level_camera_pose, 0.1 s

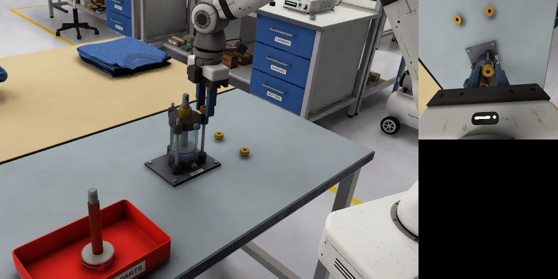R 19 446 928, 0 100 0, 55 0 -84, 32. Camera 611, 3 50 87, 100 -7 0
R505612482500600500555500416032

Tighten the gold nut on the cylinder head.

R505612482500600500590500457032
